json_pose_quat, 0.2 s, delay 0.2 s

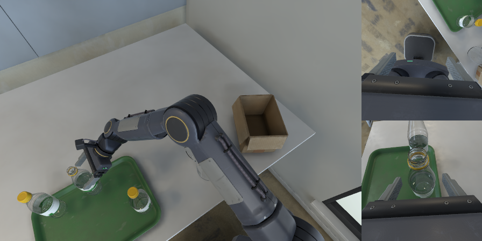R 674 -303 150, 56 56 -61, 71 -71 0, 88. L 377 -8 463, 0 0 -100, 0 -100 0, 110. Camera 267 -151 838, 14 -54 -83, -98 -22 -3
{"right": {"position": [0.674, -0.303, 0.150], "rotation": [0.170, -0.830, -0.343, -0.405], "gripper": 0.088}, "left": {"position": [0.377, -0.008, 0.463], "rotation": [0.000, 1.000, 0.000, -0.001], "gripper": 0.110}}

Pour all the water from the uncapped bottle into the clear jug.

{"right": {"position": [0.686, -0.290, 0.132], "rotation": [0.169, -0.829, -0.344, -0.407]}, "left": {"rotation": [0.001, 1.000, 0.000, -0.001]}}
